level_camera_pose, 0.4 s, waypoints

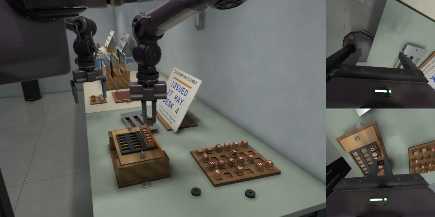R -48 307 710, 0 100 0, 100 0 6, 17. L -309 312 959, 0 100 0, 82 0 57, 110. Base. Camera 1203, 0 36 93, 100 1 0
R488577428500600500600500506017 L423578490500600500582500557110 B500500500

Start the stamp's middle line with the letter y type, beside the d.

R474579431500600500595500531000
